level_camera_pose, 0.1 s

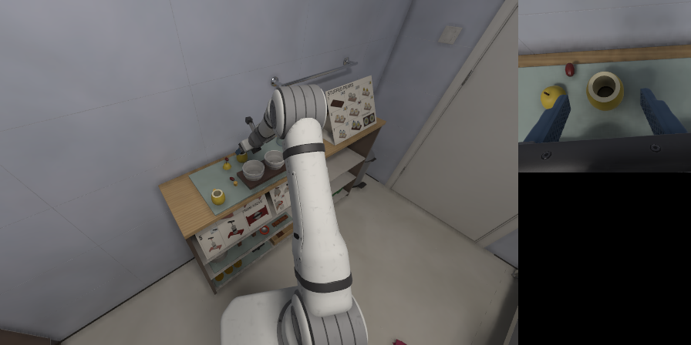R -67 595 769, -41 76 51, 78 1 62, 78. Camera 1502, 0 70 71, 100 0 0
R483649442459576551578501562078

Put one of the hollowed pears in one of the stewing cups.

R483650443
